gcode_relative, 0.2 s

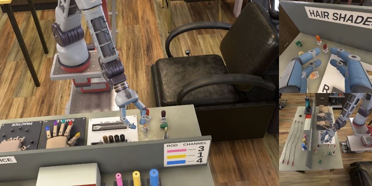R 797 311 112, 65 33 -68, 39 -92 -6, 25, tips 18 -20 147, 18 20 146, -18 20 146, -18 -20 146. Camera 1620 322 1077, -72 1 -69, 6 100 -5

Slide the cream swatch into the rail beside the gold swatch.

G91 G1 X-1.2 Y26.0 Z-0.5 A-0.5 B-1.5 C-5.9 S25.1
